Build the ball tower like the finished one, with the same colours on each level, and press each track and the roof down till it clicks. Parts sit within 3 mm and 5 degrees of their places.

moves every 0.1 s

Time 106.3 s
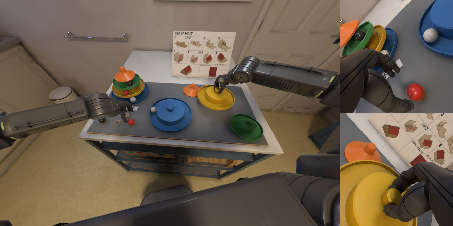C552 R562596365500600500491500600023t513520604i520556606m506556605r492534552l483533547e614541285 L448608331500600500493500400053t513494605i520428606m506429605r491467556l482467550e384554266 E489552

R440481481500488500500e485488519
R440484481500487500500t502518495r500500498l500500498e482485521
R439486480500487501500e480485522
R439489480500487501500e478487523
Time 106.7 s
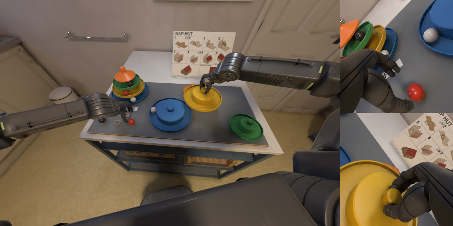C552 R541591359500600501476500597023t513520604i520556606m506555605r492533550l482533545e609537291 L449608331500600500493500400053t513494605i520428606m506429605r491467556l482467550e384554266 E489552

R439491480500487501500t502519495r500501498l500501499e472488526
R439493480500488500500
R439495480500489500500
R439497480500489501500
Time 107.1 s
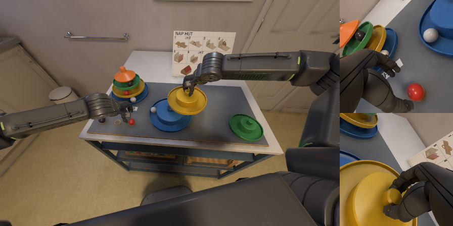C552 R519589352501600501462500593023t513520604i520556606m506555605r492534548l482534544e599532300 L449608331500600500493500400053t513494605i520428606m506429605r491467556l482467550e384554266 E489552

R442502481499491501500e462493526
R448505483500492501500r499501499l500501499e462495523
R463510488500495500500
R478511492500497500500
